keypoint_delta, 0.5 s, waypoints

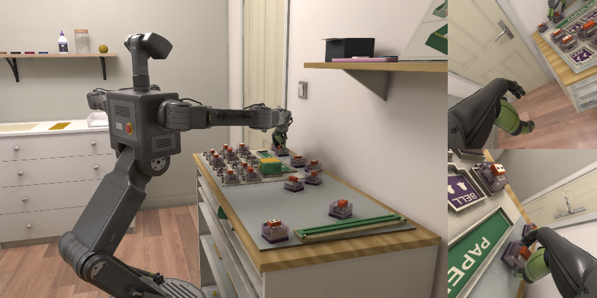R 288 439 1718, 32 94 10, -30 0 95, 46, tips 16 18 124, 23 79 126, 6 78 125, -10 40 62, -21 40 56. L -271 339 1905, 0 100 0, -92 0 -39, 60, tips 15 -9 125, 24 -84 125, 7 -84 126, -10 -41 66, -21 -39 59. Base. Camera 1339, 0 24 97, 100 1 0

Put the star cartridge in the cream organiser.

R460445467496499516501500487t500516497i499490499m500490498r500501496l500501496 L500500500504500501496500498t500500500i500500500m500500500r500500499l500500499 B500500500
